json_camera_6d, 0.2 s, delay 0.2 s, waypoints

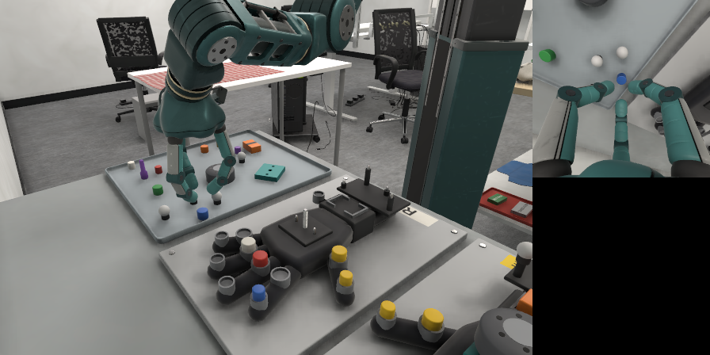R -105 14 553, 3 88 46, 62 35 -70, 24, tips 0 -20 152, 17 10 152, -18 10 152. Base. Camera 332, -3 -88 -47
{"arm": {"position": [-0.105, 0.014, 0.553], "rotation": [0.780, -0.309, 0.544, 0.625, 0.349, -0.699], "gripper": 0.024, "thumb": [0.000, -0.020, 0.152], "index": [0.017, 0.010, 0.152], "middle": [-0.018, 0.010, 0.152]}, "base": [0.000, 0.000, 0.000]}

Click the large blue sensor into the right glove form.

{"arm": {"position": [-0.105, 0.017, 0.555], "rotation": [0.779, -0.310, 0.545, 0.627, 0.351, -0.696], "gripper": 0.025, "thumb": [0.000, -0.021, 0.152], "index": [0.018, 0.010, 0.152], "middle": [-0.019, 0.011, 0.152]}, "base": [0.000, 0.000, 0.000]}
